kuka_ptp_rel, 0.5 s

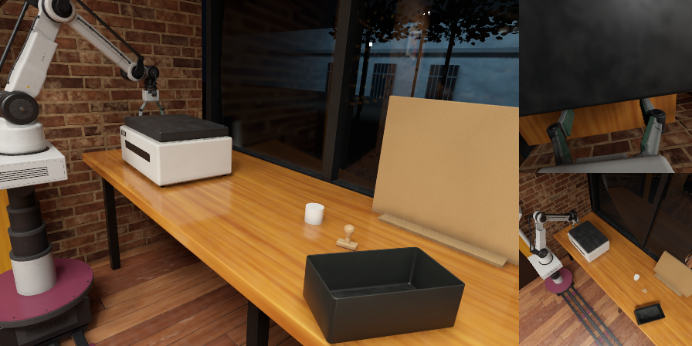R joints -11 27 127 0 90 -76, 653 129 226, 0 0 -100, -100 4 0, 113. Torso joints 311. Base. Camera -112 -1679 519, 63 72 -30, 76 -65 5

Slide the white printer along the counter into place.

PTP_REL {A1 1.37, A2 -0.47, A3 0.28, A4 -0.02, A5 0.02, A6 -1.85}
SET_base({forward 0.0, left 0.1, turn_left 0.02})
